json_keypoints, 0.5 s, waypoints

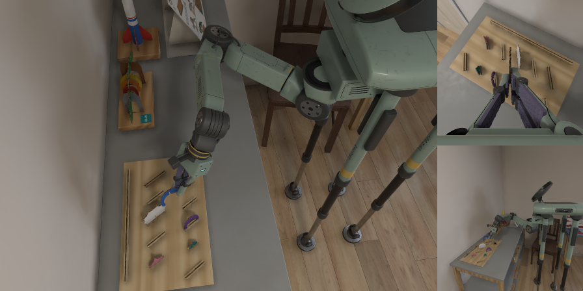R 676 228 155, 44 26 -86, 50 -87 0, 2. Base. Camera 596 688 1065, -4 -55 -84, -99 11 -2
{"arm": {"points": [623.3, 197.3, 257.8, 670.4, 237.9, 154.6, 681.6, 218.5, 154.5]}, "base": [0.0, 0.0, 0.000]}

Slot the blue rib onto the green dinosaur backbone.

{"arm": {"points": [668.1, 25.0, 323.4, 721.9, 51.0, 218.8, 727.4, 31.7, 218.7]}, "base": [-0.1, 0.0, 0.000]}
